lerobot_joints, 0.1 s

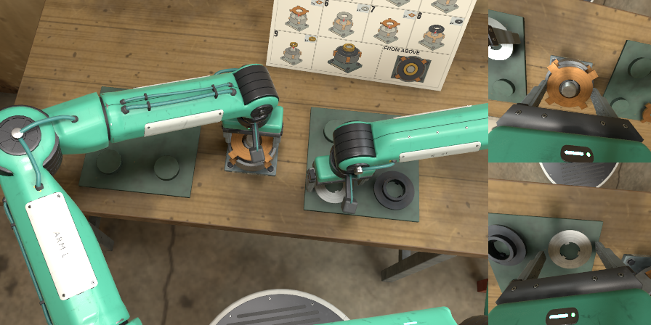R joints 95 41 -110 126 -97 74 -94, 438 -144 26, 0 0 -100, 0 100 0, 102. L joints 101 21 -106 102 97 -76 65, 538 23 91, 0 0 -100, 25 97 0, 88. Torso joints 589. Camera 144 94 1049, 34 -5 -94, -14 -99 0
{"right_j1.pos": 94.6, "right_j2.pos": 40.6, "right_j3.pos": -109.9, "right_j4.pos": 125.7, "right_j5.pos": -97.2, "right_j6.pos": 74.4, "right_j7.pos": -94.5, "right_grip.pos": 92, "left_j1.pos": 100.8, "left_j2.pos": 20.7, "left_j3.pos": -105.9, "left_j4.pos": 102.1, "left_j5.pos": 97.4, "left_j6.pos": -76.2, "left_j7.pos": 64.9, "left_grip.pos": 80, "t1.pos": 588.9}

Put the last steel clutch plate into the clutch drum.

{"right_j1.pos": 94.6, "right_j2.pos": 40.6, "right_j3.pos": -110.7, "right_j4.pos": 125.4, "right_j5.pos": -97.5, "right_j6.pos": 73.2, "right_j7.pos": -94.6, "right_grip.pos": 71, "left_j1.pos": 100.3, "left_j2.pos": 20.5, "left_j3.pos": -106.2, "left_j4.pos": 102.0, "left_j5.pos": 96.9, "left_j6.pos": -75.8, "left_j7.pos": 65.0, "left_grip.pos": 71, "t1.pos": 590.1}
